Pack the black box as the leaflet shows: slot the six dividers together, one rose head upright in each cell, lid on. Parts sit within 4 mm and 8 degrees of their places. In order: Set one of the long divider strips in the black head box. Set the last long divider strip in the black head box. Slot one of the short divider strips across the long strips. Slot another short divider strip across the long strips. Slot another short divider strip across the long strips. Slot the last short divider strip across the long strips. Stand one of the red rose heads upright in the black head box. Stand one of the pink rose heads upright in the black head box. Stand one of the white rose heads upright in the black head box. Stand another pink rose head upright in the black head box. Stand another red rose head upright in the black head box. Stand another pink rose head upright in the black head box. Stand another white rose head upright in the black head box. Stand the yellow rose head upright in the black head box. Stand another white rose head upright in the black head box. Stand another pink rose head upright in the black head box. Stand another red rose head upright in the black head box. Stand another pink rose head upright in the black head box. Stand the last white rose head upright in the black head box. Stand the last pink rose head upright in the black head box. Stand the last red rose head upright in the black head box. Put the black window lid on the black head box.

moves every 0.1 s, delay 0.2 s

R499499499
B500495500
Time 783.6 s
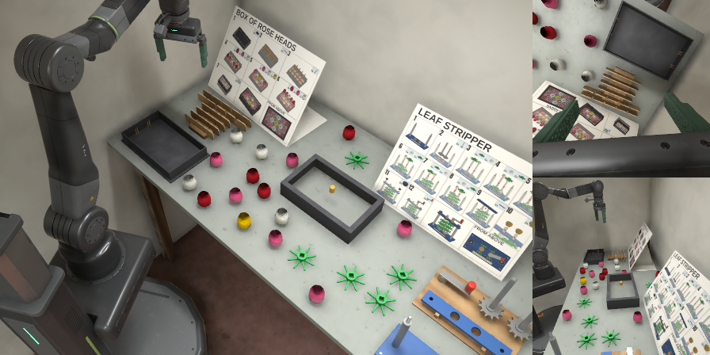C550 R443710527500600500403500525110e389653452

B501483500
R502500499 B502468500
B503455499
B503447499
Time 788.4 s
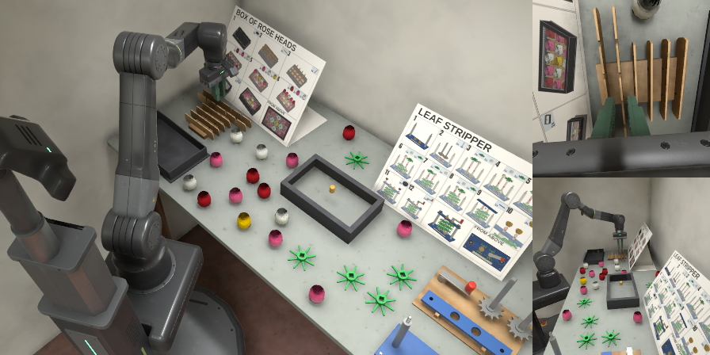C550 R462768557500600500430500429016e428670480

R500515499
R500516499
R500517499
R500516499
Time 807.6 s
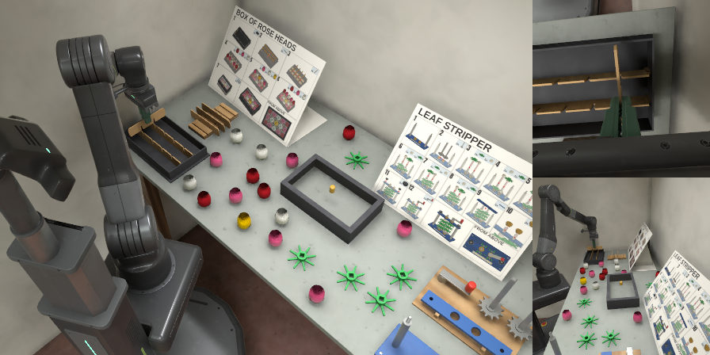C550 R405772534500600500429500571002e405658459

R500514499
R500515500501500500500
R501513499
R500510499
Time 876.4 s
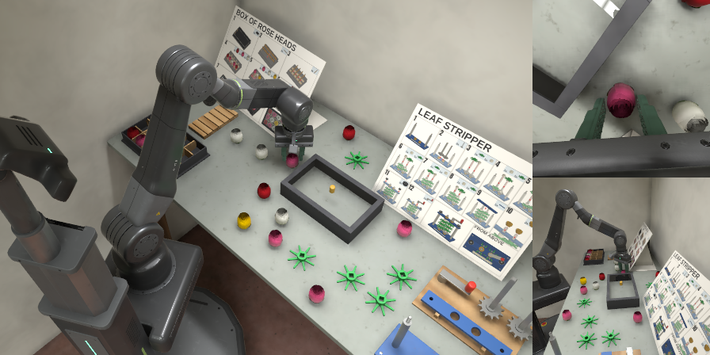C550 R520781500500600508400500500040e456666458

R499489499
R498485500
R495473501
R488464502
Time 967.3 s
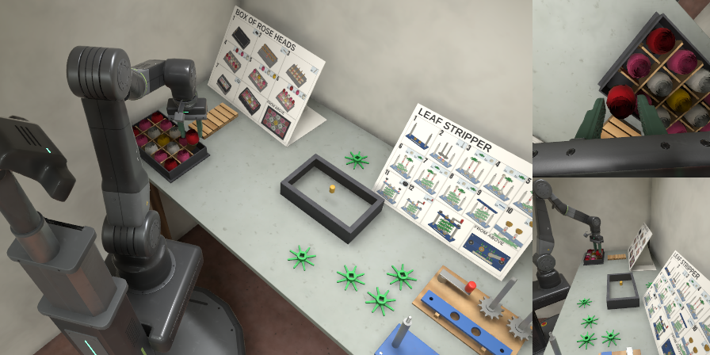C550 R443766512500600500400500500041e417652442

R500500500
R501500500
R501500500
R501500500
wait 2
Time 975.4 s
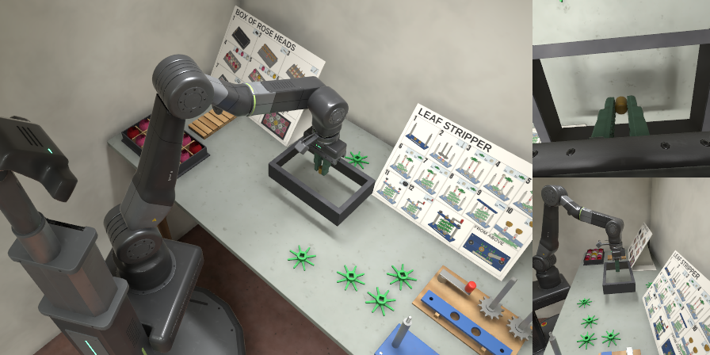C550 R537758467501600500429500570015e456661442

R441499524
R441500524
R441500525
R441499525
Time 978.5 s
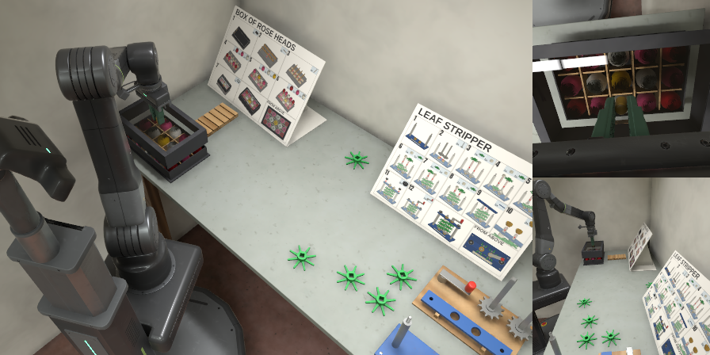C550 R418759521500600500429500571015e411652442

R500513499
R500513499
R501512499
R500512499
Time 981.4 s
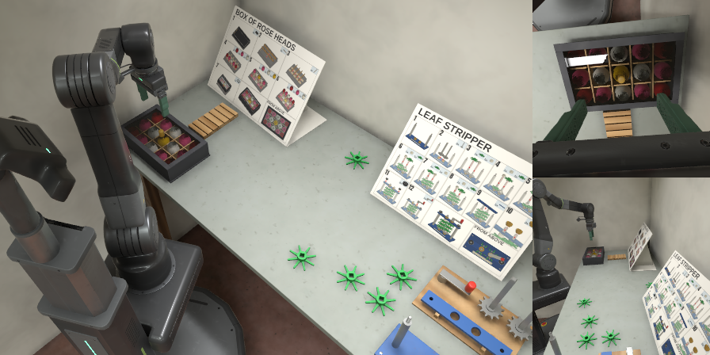C550 R417745520500600500429500571090e412651435

hold
hold
R500499499
hold
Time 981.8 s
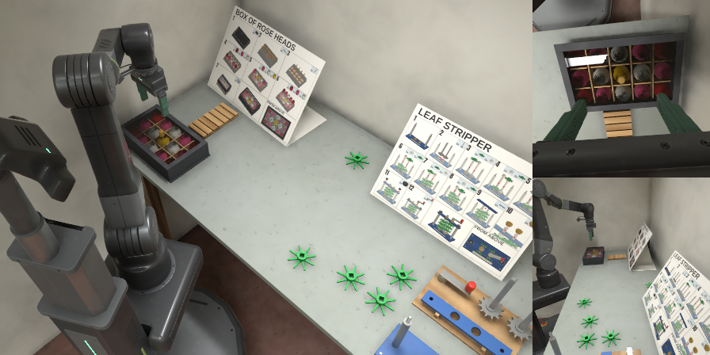C550 R417745520500600500429500571090e412651435

hold
hold
hold
hold
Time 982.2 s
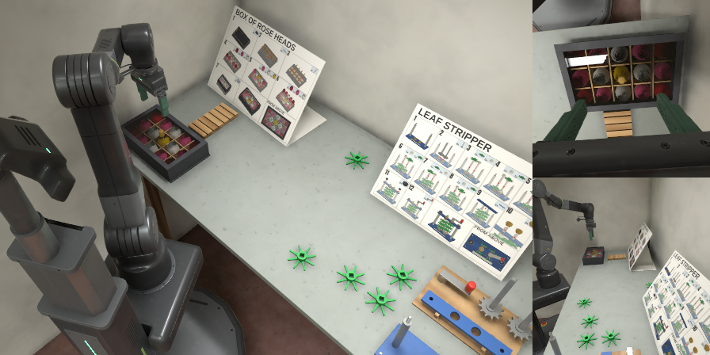C550 R417745520500600500429500571090e412651435

done
